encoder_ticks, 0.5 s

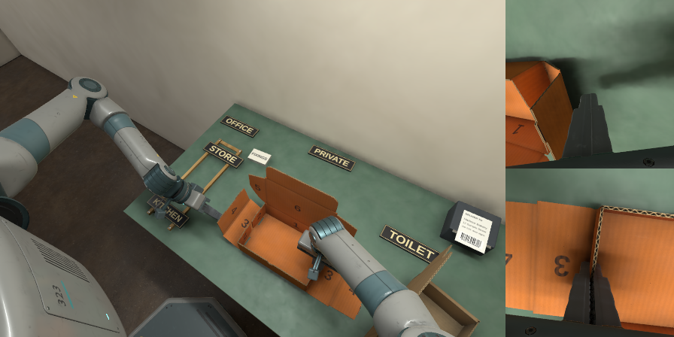R joints 79 38 -116 99 75 -60 57, 563 -224 15, 0 0 -100, -18 98 0, 2. L joints 69 45 -113 130 28 -54 117, 456 108 57, 31 -37 -87, -13 89 -43, 0. Torso joints 814. Base. Camera 287 -339 946, 35 46 -81, 71 -70 -9
2952,2475,732,3171,2899,1364,2693,2,2834,2560,764,3528,2366,1436,3379,0,814,0,0,2048

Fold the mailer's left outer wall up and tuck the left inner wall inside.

2945,2471,729,3163,2895,1367,2696,0,2796,2490,803,3484,2329,1457,3413,15,813,0,0,2048
